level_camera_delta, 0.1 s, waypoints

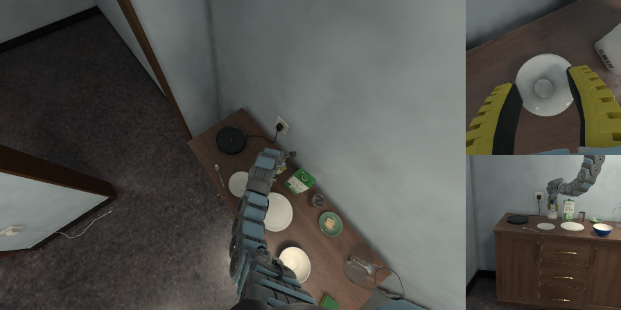R 253 935 318, 37 91 20, 48 -1 -88, 51. Base. Camera 1039, 0 93 36, 100 0 0

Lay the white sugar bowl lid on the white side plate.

R504510503502500501499 B499500500
